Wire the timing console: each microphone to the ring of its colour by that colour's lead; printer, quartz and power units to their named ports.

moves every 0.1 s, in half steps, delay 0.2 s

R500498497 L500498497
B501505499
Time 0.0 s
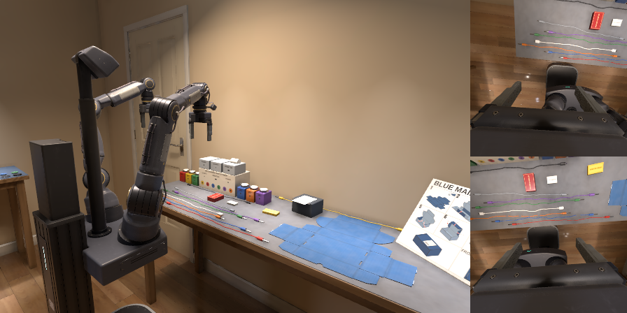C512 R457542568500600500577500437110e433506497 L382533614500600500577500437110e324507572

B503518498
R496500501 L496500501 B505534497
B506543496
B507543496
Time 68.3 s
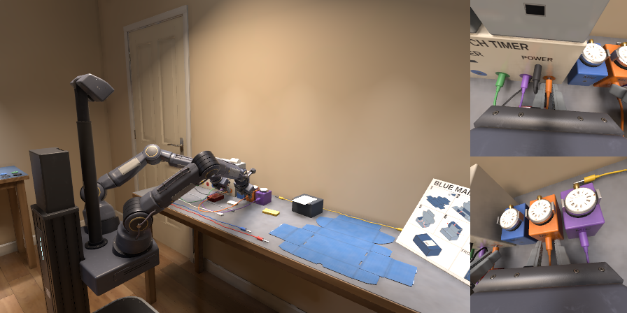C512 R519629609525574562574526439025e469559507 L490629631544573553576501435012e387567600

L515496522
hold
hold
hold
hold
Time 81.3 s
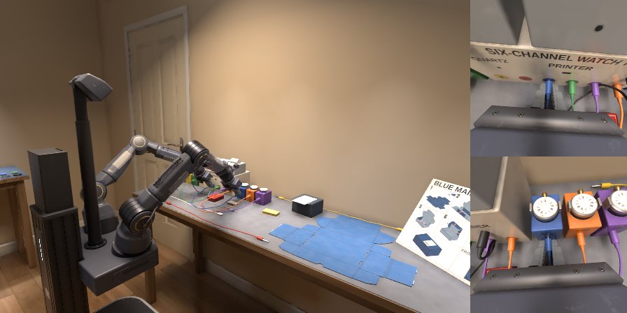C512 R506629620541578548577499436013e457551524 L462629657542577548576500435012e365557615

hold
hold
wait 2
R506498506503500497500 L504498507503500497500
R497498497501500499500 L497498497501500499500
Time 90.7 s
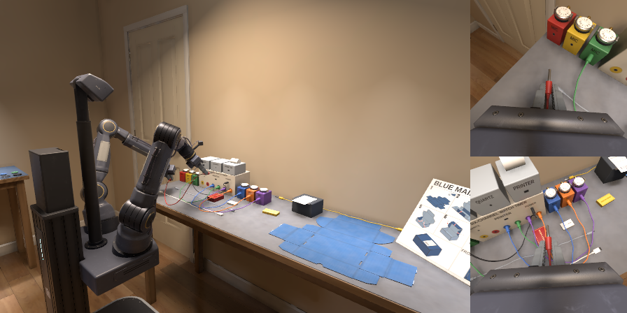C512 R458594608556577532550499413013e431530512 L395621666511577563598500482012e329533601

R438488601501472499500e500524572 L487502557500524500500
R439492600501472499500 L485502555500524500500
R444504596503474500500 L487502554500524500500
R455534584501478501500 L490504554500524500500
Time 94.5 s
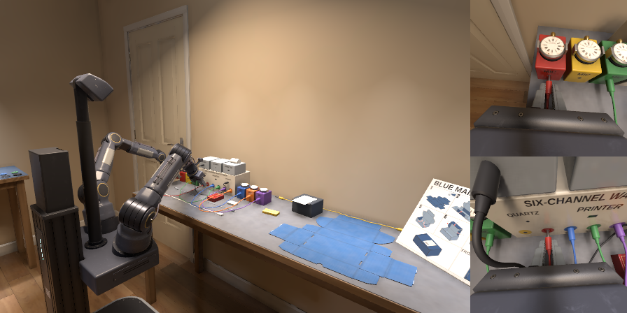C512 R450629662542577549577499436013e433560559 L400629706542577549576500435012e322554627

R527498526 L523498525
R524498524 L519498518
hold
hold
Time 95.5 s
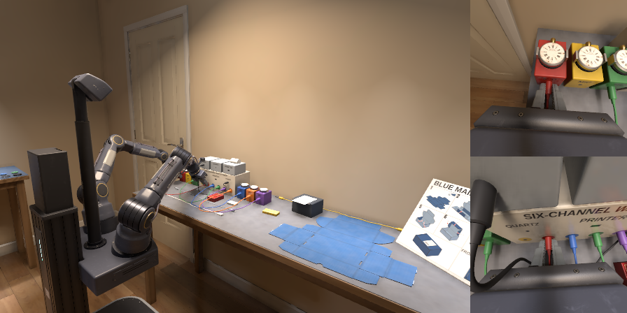C512 R453629665541577548576499435013e433564562 L402629708541578548576500435012e325558630

R500496494
hold
hold
R501496496500500500511 L500496497501500501512
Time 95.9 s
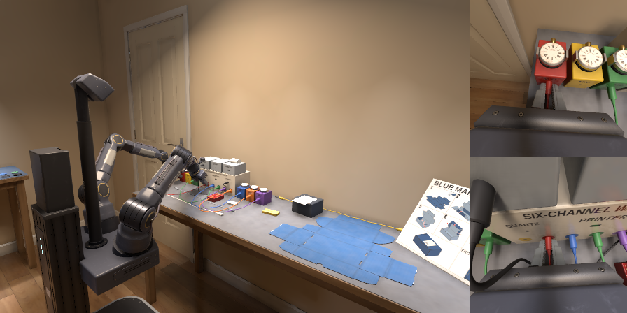C512 R453629665541577549577500436013e434562561 L402629708542577548576499435012e324556629

hold
hold
hold
hold
hold
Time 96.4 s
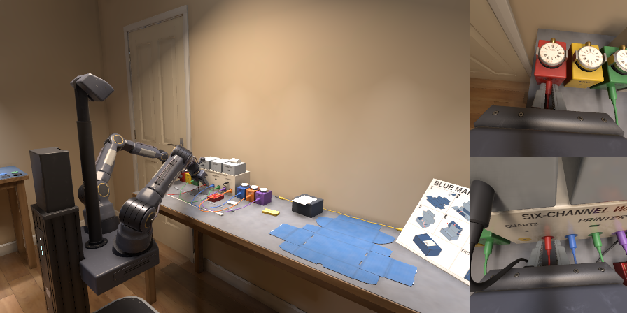C512 R453629665541577549577500436024e434562560 L402629708541577549576500435012e324556629

R493492490 L498496493
R483480478500502500500 L494490489
R471460464 L486480480
R464444454499504501500 L478472471500498500500
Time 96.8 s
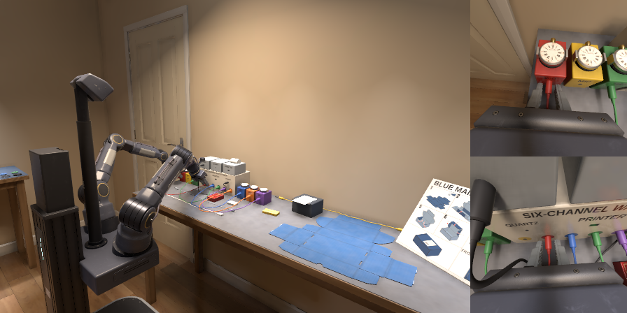C512 R452629664541577549577500436024e433561560 L402629708541577549576500435024e324556629

R464426454499506501500 L473464465500496500500
R471410461499506501500e492462465 L472464462497496500500
R480398466499506501500 L477462458497494500500
R487394465497506503500 L481460451497492503500
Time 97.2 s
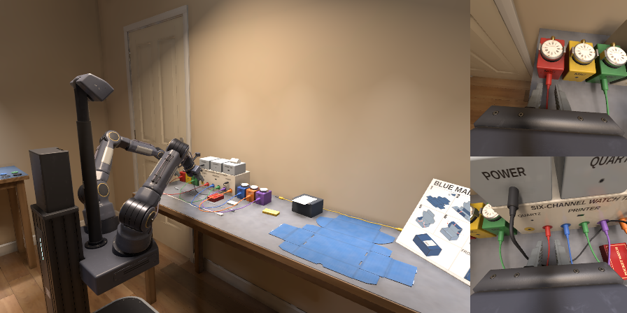C512 R445618656542577547575500433024e431552553 L398624703540577549577500436024e320550624

R496402452497506503500 L484458445497492503500
R514422430497508503500 L486460442496490501500
R531446410500508503500 L488460441496490501500
R542470399499508501500 L489458439497490503500
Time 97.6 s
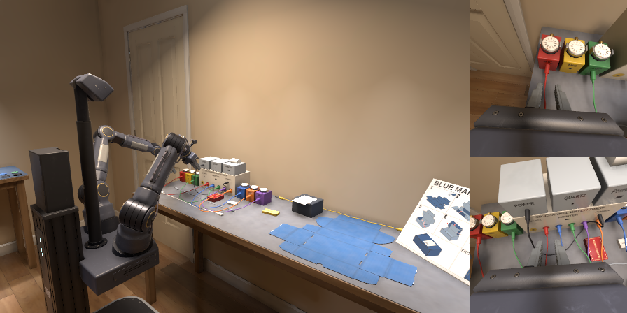C512 R442597648543579544572500431024e429544545 L394616693537578550580500440024e317542615

R548488396497508503500 L488460441497488503500
R549494397497510503500 L488460441496488501500
R552496394497510503500 L489460439494490503500
R549494395497510503500 L489458439494490503500
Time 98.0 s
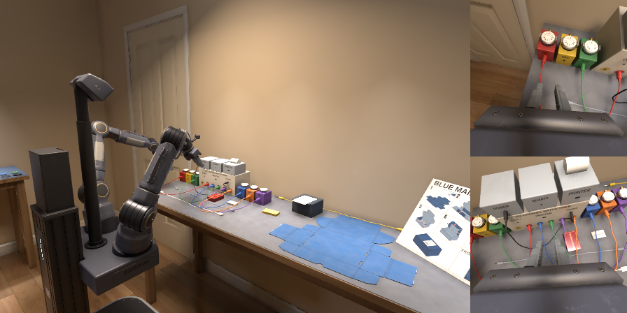C512 R450589629544580541568501427024e433535527 L391608681532580550585499447024e314535604

R551494393496512504500 L489458439497488503500
R549494395496514504500 L488460441497488503500
R551496393496514504500 L486460439496490501500
R549494395496514504500 L488460441496490501500
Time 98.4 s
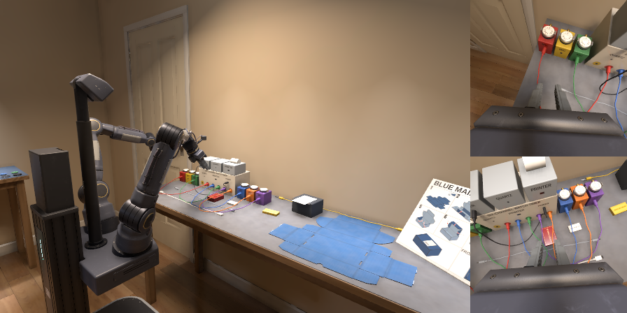C512 R461588607545582537562501422024e433531508 L388599669527582550589499454024e311531595

R548494396497514503500 L489462442497490503500
R548494396497512503500 L491466449497490503500
R542496410497508503500 L491472461496492501500
R531496433499506501500 L494480472496494501500
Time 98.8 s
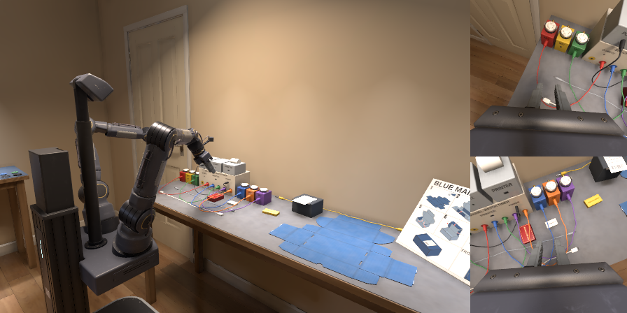C512 R471588585546584530554501416024e430529491 L386591657522584550592500461024e307529588

R519498460499504501500 L495488482
R507496481
R500498494
hold
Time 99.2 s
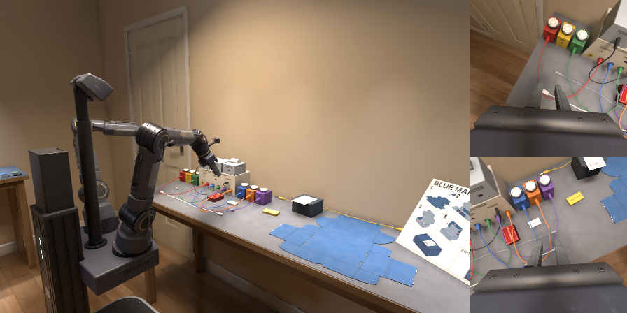C512 R478587571546585527550501413024e425529482 L385587650519585549594500465024e305529585

hold
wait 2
R497498500
L497500500
hold
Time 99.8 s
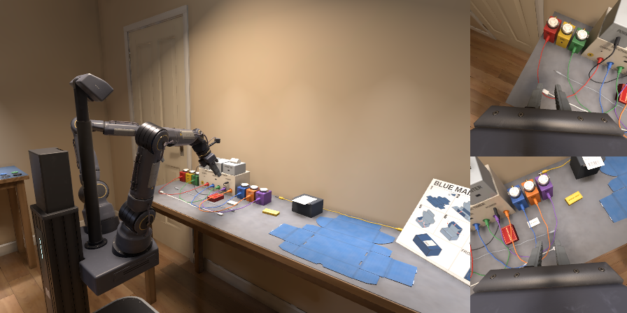C512 R478587570546585527550500413024e425529481 L385587650519585549594500465024e305529585

hold
hold
B500498500
B501494500
B503488500
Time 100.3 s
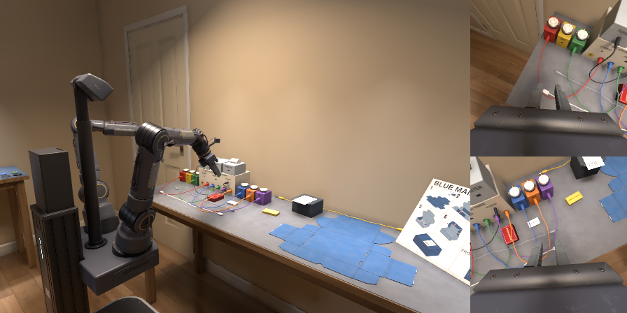C512 R478587570546585527550500413024e425529481 L384587650519585549594500465024e305529585

B504480500
B505473500
B506467500
B507461500
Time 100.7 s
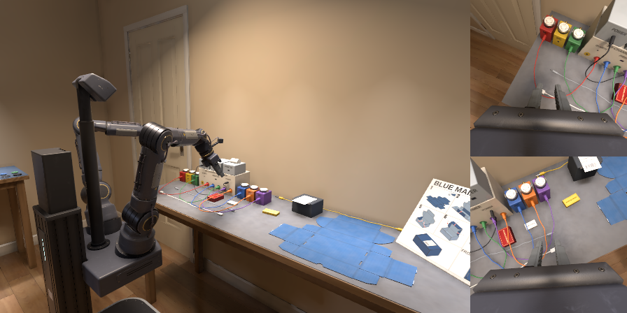C512 R483587568546585527550500413024e429529479 L390587648519585549594500465024e309529583

B509455501
B510450501
L500498497 B511444500
B511440500
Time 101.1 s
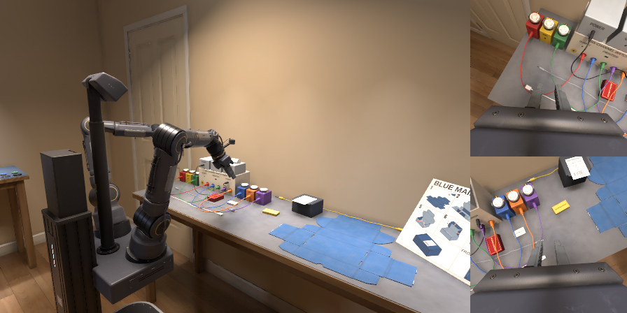C512 R499587559546585527550500413024e443529471 L405587639519585549594500465024e323529575

B512436500
B513433500
B513430500
B513428501
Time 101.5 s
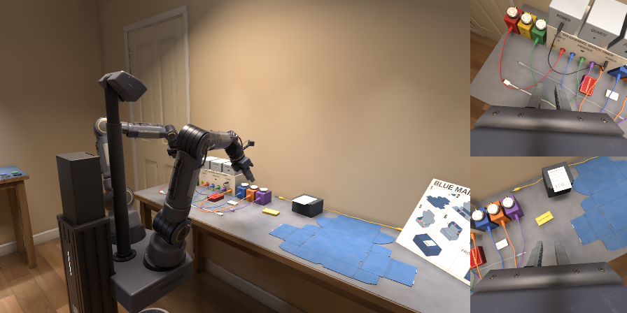C512 R521587546546585527550500413024e465529459 L427587626519585549594500465024e345529562

B514428501
B515425500
B514426500
B514427500
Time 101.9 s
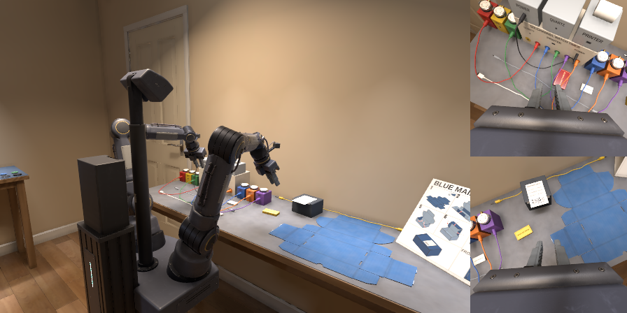C512 R548587531546585527550500413024e492529444 L454587611518585549594500465024e371529547

B513429500
B513430500
B513430501
B513433501
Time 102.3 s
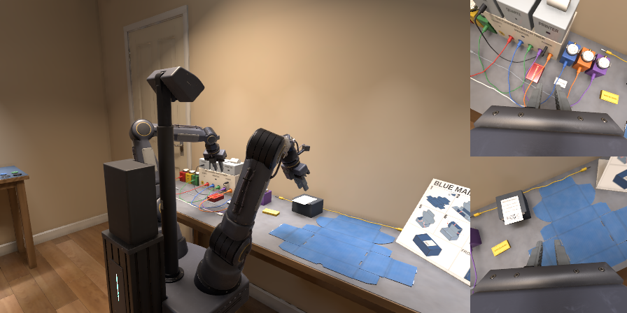C512 R575587516546585527550500413024e519529429 L481587596518585549594500465024e398529532

B512437500
B511443500
B510449500
B509452501
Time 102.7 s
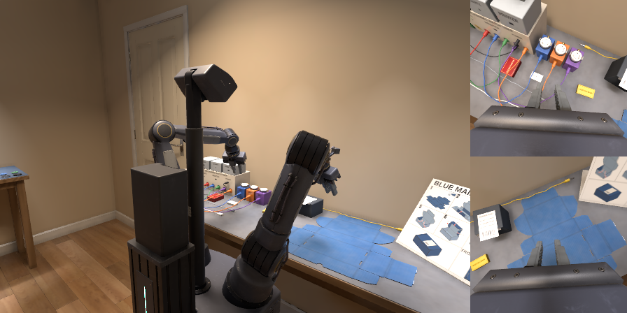C512 R600587502546585527550501413024e544529415 L506587582518585549594500466024e423529518

B508458500
B507465500
B506471500
B504478500
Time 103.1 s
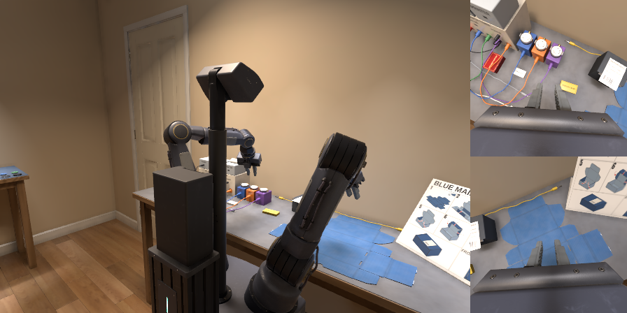C512 R616587493546585527550501413024e562529405 L522587572518585549594500466024e441529508

B503484500
B501491500
hold
hold
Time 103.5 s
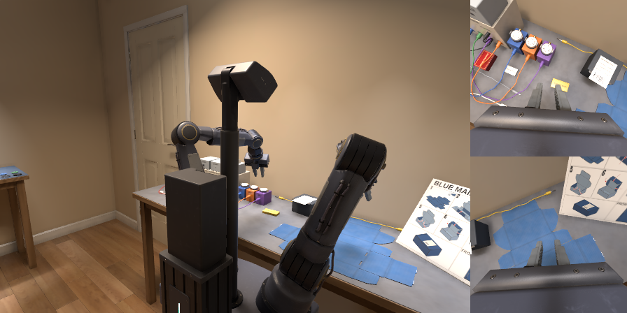C512 R624587489546585527550501414024e571529400 L530587568518585549594500466024e450529503

hold
hold
hold
hold
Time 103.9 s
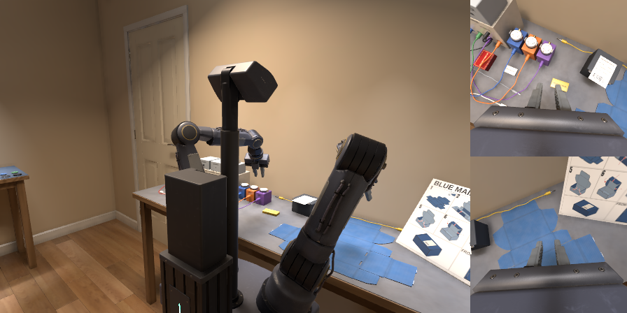C512 R624587489546585527550500414024e571529400 L530587568518585549594500466024e450529502

R516508510501504499500 L510508513500498500500
R537520522501508496500 L524520532500494500500
R563534536500514494500 L542534555500490500500
R580542544501520493500 L552542570501486499500
R587548551503522491500 L557548576501484499500
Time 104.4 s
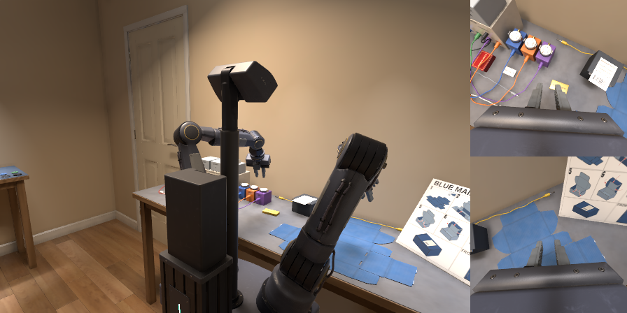C512 R628589491547584526548500412024e573529403 L532589571517585550595500467024e453529506

R587548551503522489500 L557548579501484499500
R587546551503520489500 L559548577501486501500
R588546550504520490500 L557548579501486501500
R588546550504522490500 L559548577501484499500
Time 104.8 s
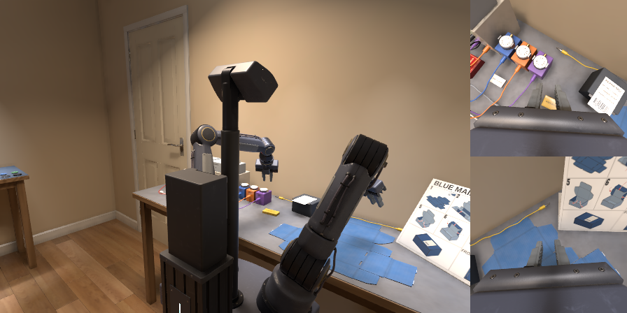C512 R645599501555581519534499406024e583532420 L544599587512585551597500478024e468534522

R587546551503522489508 L556546577503484497508
R585546553503520489500 L557546576501486499500
R585546550503520491516 L556546577503486500517
R580546544503520491500 L552548570503486500500
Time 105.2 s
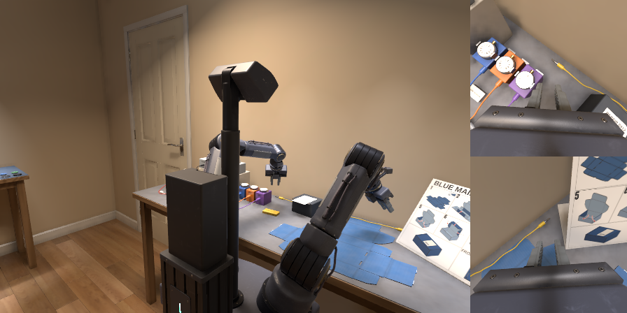C512 R664609512563577511519499402024e592541439 L556609604506585553599500489024e486545534

R567544537503520491500 L545546557501488499500
R544544524503516491500 L526544536501490499500e551564525
R521540510501512493500 L512540517501492499500e527542515
R504520499 L500520503e510518507
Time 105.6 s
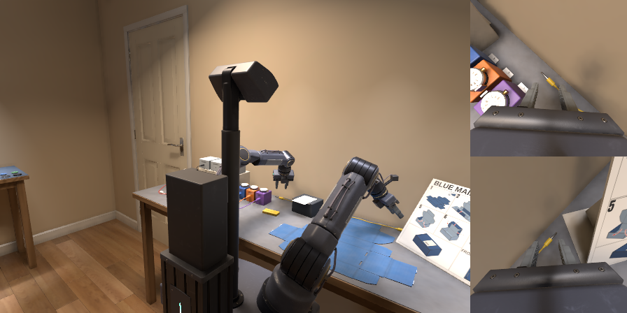C512 R680619522568573503505499400040e599556456 L567620618501585553600500499041e503561542

R499506499 Le507508504
R499498499501500499500
L499500499
R497498500
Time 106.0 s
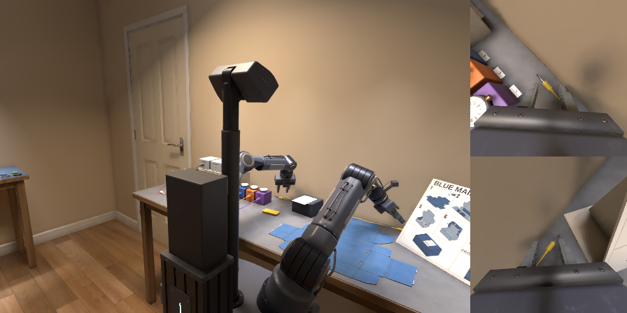C512 R683625523571571499499500400040e600560461 L569625620499584553600500502041e506565543

hold
hold
hold
hold
